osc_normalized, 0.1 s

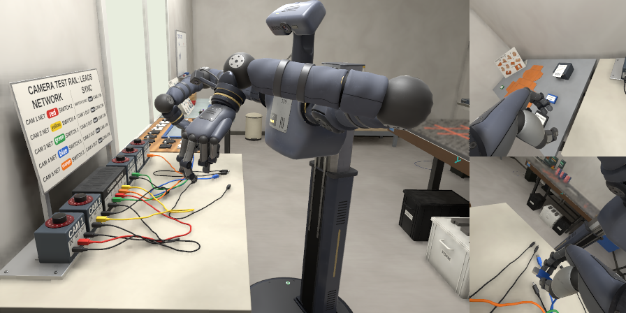R 341 -324 135, 0 -7 -100, -99 13 0, 10, tips 15 35 124, 24 60 125, 7 60 125, -9 41 57, -21 40 52. L 495 361 301, 5 -6 -100, -82 -58 -1, 33, tips 15 -22 124, 23 -71 125, 6 -71 125, -10 -40 66, -22 -39 59. Base. Camera 661 995 544, -34 -89 -31, -93 35 1

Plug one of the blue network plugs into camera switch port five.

[0.088, 0.051, 0.013, 0.001, 0.000, 0.174, 1.00, 0.000, 0.008, -0.006, 0.000, 0.000, 0.000, 0.000, 0.000, 0.000, 0.000, 0.000, 0.000, 0.000, 0.000, 0.000, 0.000, 0.000, 0.000, 0.000, 0.000, 0.000, 0.30, 0.000, 0.000, 0.000, 0.000, 0.000, 0.000, 0.000, 0.000, 0.000, 0.000, 0.000, 0.000, 0.000, 0.000, 0.000, 0.000, 0.000, 0.000]
